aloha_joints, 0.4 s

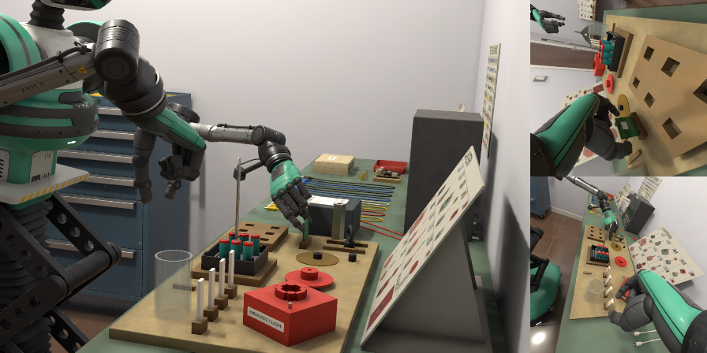R joints 42 72 -15 93 110 -93 -43, 448 -366 235, -15 8 -98, 48 88 0, 13, tips 15 27 124, 15 67 126, 7 43 74, -10 40 66, -22 39 59. L joints 36 53 -38 105 77 -44 -78, 558 173 70, 64 -1 -77, 2 100 0, 35, tips 15 -12 124, 15 -81 125, 6 -44 74, -10 -40 66, -21 -39 60. Torso joints 223. Base. Camera 800 -1215 438, -23 95 -19, 97 24 4
[0.635, 0.931, -0.668, 1.832, 1.338, -0.771, -1.364, 0.36, 0.015, -0.012, 0.124, 0.015, -0.081, 0.125, 0.006, -0.044, 0.074, -0.010, -0.040, 0.066, -0.021, -0.039, 0.060, 0.742, 1.259, -0.257, 1.631, 1.916, -1.618, -0.744, 0.13, 0.015, 0.027, 0.124, 0.015, 0.067, 0.126, 0.007, 0.043, 0.074, -0.010, 0.040, 0.066, -0.022, 0.039, 0.059, 0.223, 0.000, 0.000, 0.000]

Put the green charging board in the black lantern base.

[0.635, 0.931, -0.668, 1.832, 1.338, -0.771, -1.363, 0.24, 0.015, -0.020, 0.124, 0.015, -0.072, 0.125, 0.006, -0.044, 0.074, -0.010, -0.040, 0.066, -0.021, -0.039, 0.060, 0.742, 1.258, -0.257, 1.630, 1.915, -1.618, -0.744, 0.13, 0.015, 0.028, 0.124, 0.015, 0.066, 0.126, 0.007, 0.043, 0.074, -0.010, 0.040, 0.066, -0.021, 0.039, 0.059, 0.223, 0.000, 0.000, 0.000]
